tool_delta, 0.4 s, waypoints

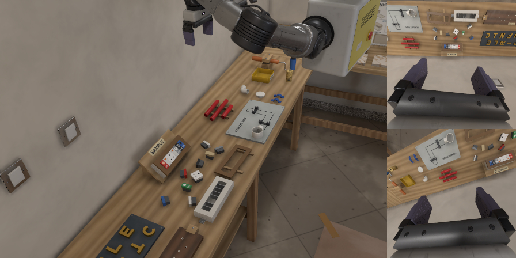R 140 578 1564, 0 100 0, -62 0 -78, 94. L -26 505 1209, 0 100 0, -62 0 -78, 94. Base. Camera 1208, -6 60 79, 100 9 0

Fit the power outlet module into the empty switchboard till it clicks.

R500501499 L500501499500500500500 B480611387
